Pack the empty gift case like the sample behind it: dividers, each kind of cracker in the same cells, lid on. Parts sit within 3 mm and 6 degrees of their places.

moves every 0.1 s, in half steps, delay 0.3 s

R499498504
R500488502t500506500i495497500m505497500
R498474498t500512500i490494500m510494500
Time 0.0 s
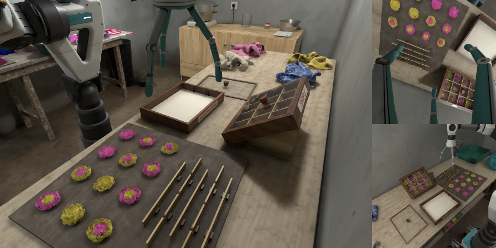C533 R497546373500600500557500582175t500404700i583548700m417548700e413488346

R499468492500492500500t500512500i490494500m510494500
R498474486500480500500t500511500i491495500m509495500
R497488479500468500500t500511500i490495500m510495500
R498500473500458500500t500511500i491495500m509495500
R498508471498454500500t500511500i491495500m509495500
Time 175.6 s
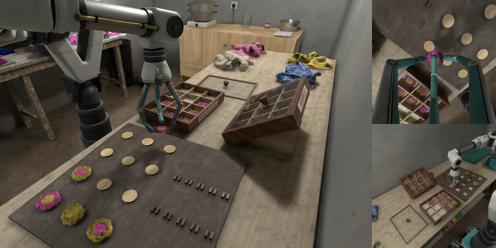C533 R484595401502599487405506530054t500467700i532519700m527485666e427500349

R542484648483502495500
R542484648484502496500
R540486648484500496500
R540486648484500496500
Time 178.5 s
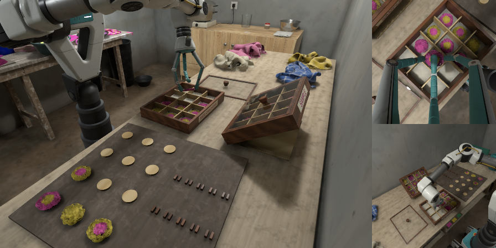C533 R504596465508592462406520528054t500467700i532519700m527485666e465502414

R498538500500498500500e509548491
R498534500e507544491
R498528500e507536497
R498524502e505530497
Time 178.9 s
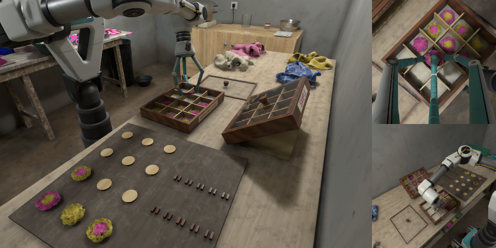C533 R504602465508592461406520527054t500467700i532519700m527485666e466506415

hold
hold
hold
hold
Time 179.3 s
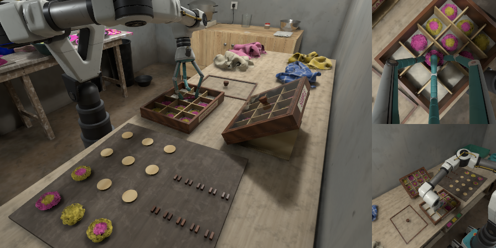C533 R504607465508592461406520526054t500467700i532519700m527485666e467513414

Rt500494500i504502500
Ri505503500
Rt500493500i506503500
Rt500497500i502501500
Rt500499500i499500500
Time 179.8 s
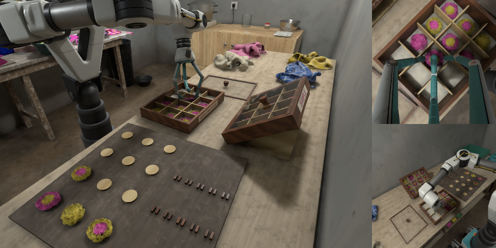C533 R504607465508592461406520526055t500465700i532519700m527485666e467513414

Rt500501500i497499499
Rt500503500
Ri499499500
Rt500499500i501500500
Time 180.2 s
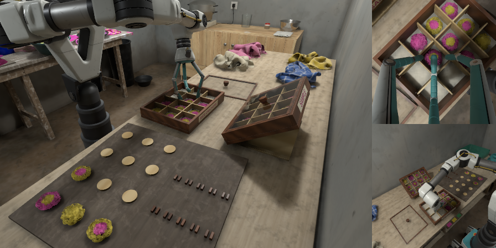C533 R504607465508592461405520526062t500460700i535521700m527485666e467513414

hold
hold
hold
R498484500
